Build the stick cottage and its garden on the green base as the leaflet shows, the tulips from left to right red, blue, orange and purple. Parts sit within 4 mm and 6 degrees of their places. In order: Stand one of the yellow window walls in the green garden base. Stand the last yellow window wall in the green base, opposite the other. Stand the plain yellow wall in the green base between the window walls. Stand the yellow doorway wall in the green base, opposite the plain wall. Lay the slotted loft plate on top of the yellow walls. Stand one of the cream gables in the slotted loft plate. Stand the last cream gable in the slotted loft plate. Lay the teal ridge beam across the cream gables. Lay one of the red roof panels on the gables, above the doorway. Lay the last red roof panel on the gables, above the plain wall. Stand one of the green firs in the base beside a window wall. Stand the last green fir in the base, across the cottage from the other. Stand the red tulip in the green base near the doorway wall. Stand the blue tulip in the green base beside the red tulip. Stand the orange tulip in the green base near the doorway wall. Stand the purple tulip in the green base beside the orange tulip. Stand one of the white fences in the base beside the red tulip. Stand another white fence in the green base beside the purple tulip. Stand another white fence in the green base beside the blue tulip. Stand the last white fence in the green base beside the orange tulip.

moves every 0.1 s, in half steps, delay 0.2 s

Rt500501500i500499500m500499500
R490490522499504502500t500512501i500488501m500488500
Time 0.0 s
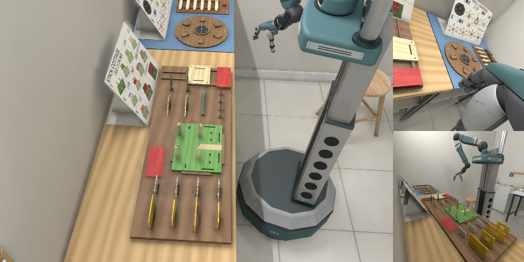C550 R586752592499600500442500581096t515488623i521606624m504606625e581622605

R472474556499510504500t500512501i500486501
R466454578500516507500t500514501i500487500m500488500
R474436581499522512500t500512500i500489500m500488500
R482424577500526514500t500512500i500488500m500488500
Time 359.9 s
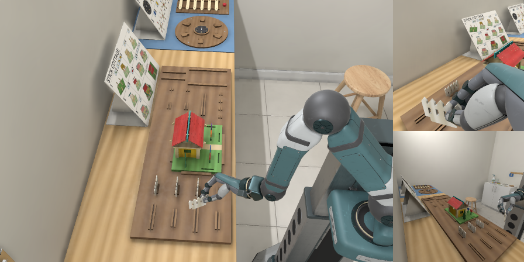C550 R516764397430565470461500592000t516539624i521554625m504552626e579645384

B518500499
B512500500
hold
hold
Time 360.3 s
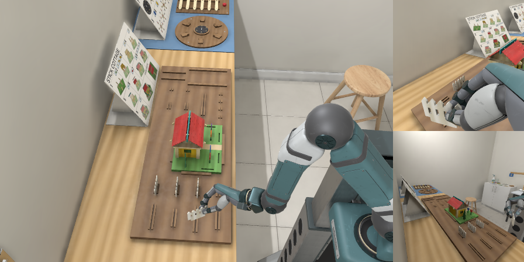C550 R515764388430565471461500592000t516539624i521554625m504552626e578645374

hold
hold
hold
B500500498
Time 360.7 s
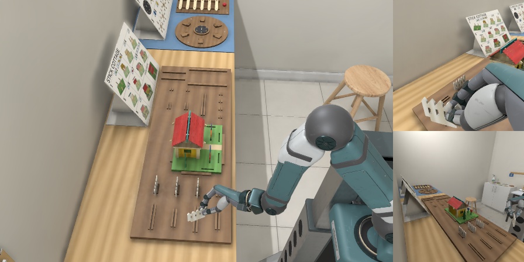C550 R515764388430565470461500592000t516539624i521554625m504552626e578645372

B501500490
B502500477
R500500500 B503500461
B504500448
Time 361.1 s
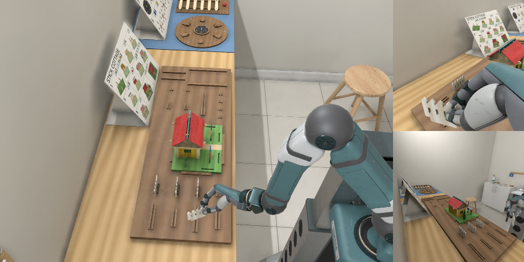C550 R516764390430565472463500593000t516539624i521554625m504552626e578645373

R501500503 B505500437
B506500430
B506500424
B506500423
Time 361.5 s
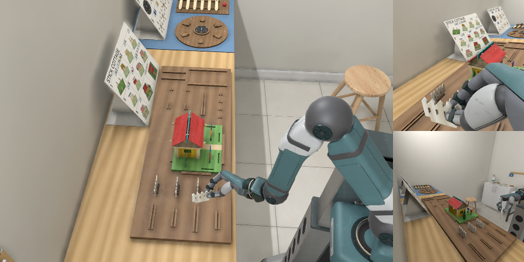C550 R520764406426565483478500597000t516539624i521554625m504552626e579645379

R502500501 B506500425
B506500430
B505500438
R500500500500500500500 B504500449
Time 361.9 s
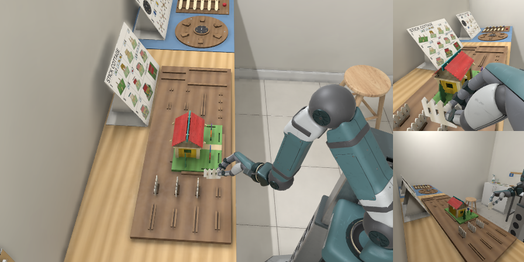C550 R532764427424565499499500600000t516539624i521554625m504552626e583645388

B503500462
B502500477
R498500499
hold
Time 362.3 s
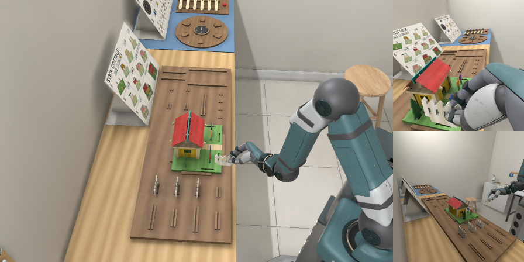C550 R541764439425565510513500599000t516539624i521554625m504552626e587645394

hold
Rt499510497i500493497m500495497
hold
hold
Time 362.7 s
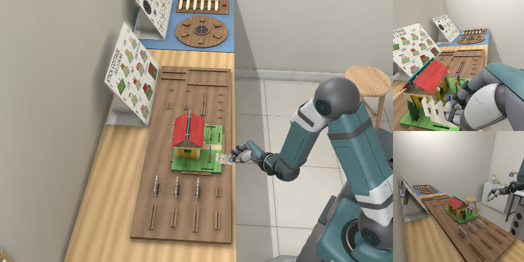C550 R541764440425565510514500599000t516539624i521554625m504552626e587645394

hold
R494508505
R483522518503498499500
R470540533506496499500
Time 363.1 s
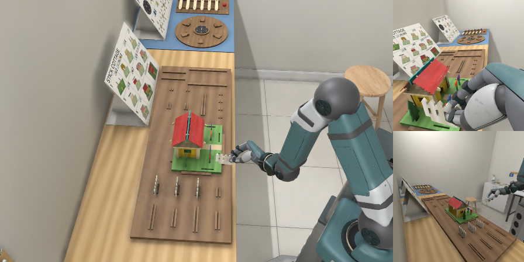C550 R541764440425565510513500599000t515538624i521553625m504552625e587645394

R461560543508494498500
R456574547511494498500
R458582544511494498500
R464580539511494498500
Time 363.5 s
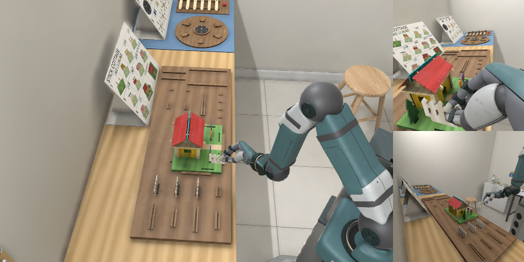C550 R534774447425566511510495599000t515538624i521553625m504552625e582653400

R474570528508496498500
R483550518506498499500
R493526510
R499508504
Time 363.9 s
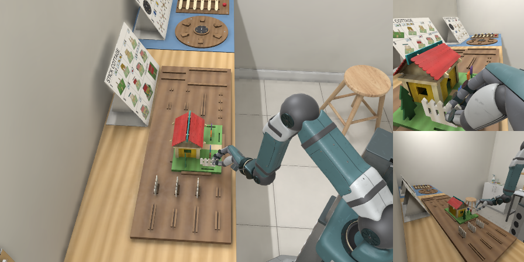C550 R527789454426566512507489599000t515538624i521553625m504552625e575671408

hold
hold
hold
hold
hold
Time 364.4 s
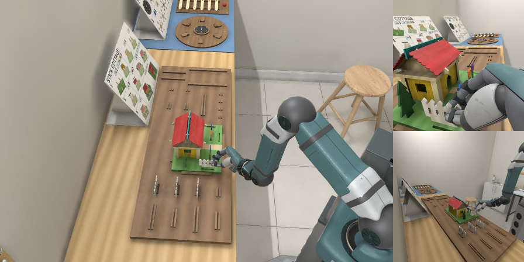C550 R527791455426566513506488599000t515538624i521553625m504552625e574675410

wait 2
R500504500498500499500
R498510499498500496500
R498514499
R500514500
R500508500500500500500
Rt501511496m501496498
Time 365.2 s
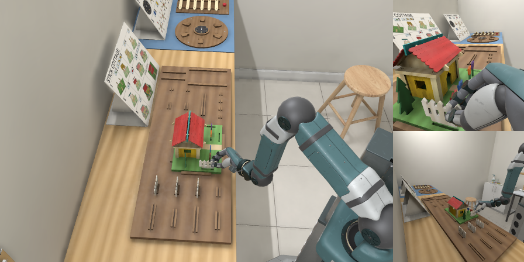C550 R526793454427567512506489599000t515538624i521553625m504552625e574676410

hold
hold
R499502502
R499504502
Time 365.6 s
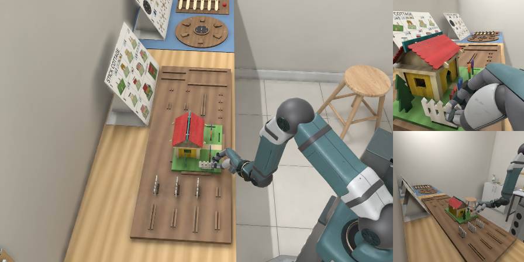C550 R526794454427567512506489599000t516538624i522553625m505552625e573677410

R500506500
R500508500
R500508500
R500506500
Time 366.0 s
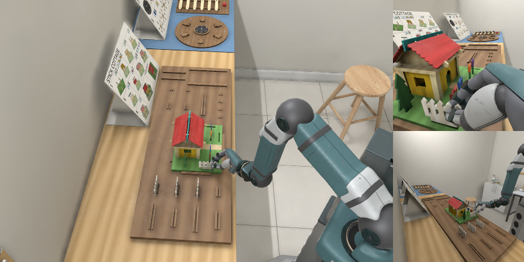C550 R526795455427567512506489599000t516538624i522553625m505552625e573677410

R500504500
hold
hold
hold
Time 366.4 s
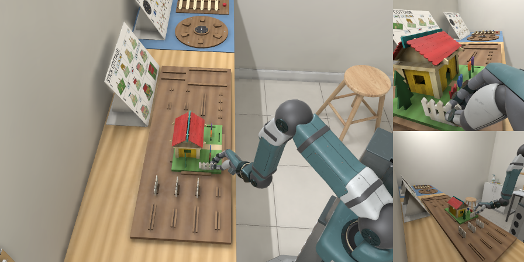C550 R526796455427567512506489599000t516538624i522553625m505552625e573679411

R500502500
R500504500497500501500
R500506500
R502506501
R502506501498500499500
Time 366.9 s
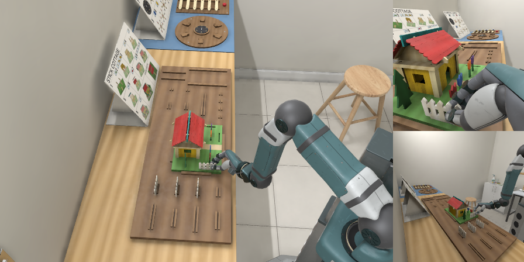C550 R526797455427567511506490599000t516538624i522553625m505552625e573679411

hold
R500500500500500500500
hold
Rt500508498i499495498m500497499
Rt500503499i500498499m500499499
